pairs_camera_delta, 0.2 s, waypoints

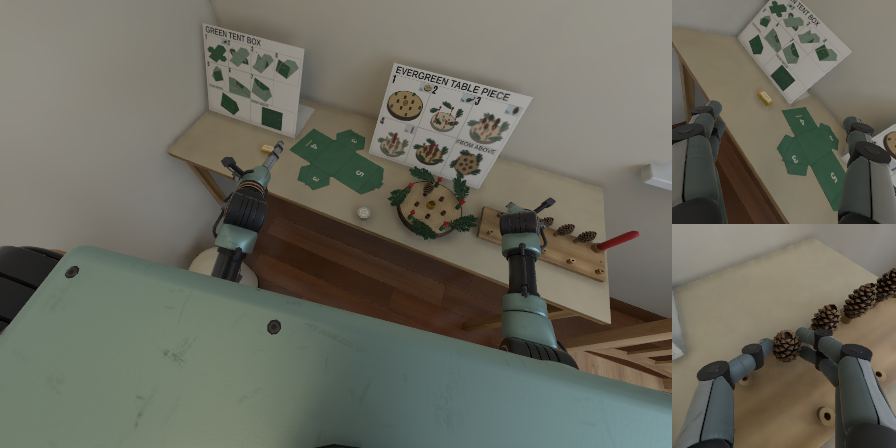R 588 -25 768, 64 -14 75, 59 72 -37, 25, tips 0 -19 145, 12 20 146, -12 24 147. L -211 -172 678, -12 -64 76, 83 -49 -28, 126, tips 0 75 145, 12 -74 147, -12 -74 147. Base. Camera 735, 0 -46 -89

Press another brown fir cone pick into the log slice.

R: position x=+0 y=+0 z=+0 grip=-15 thumb thumb_x=+0 thumb_y=+19 thumb_z=-8 index index_x=+0 index_y=-14 index_z=-5 middle middle_x=+0 middle_y=-18 middle_z=-6 | L: position x=+0 y=+0 z=+0 rotation rx=-0.1 ry=+0.0 rz=+0.0
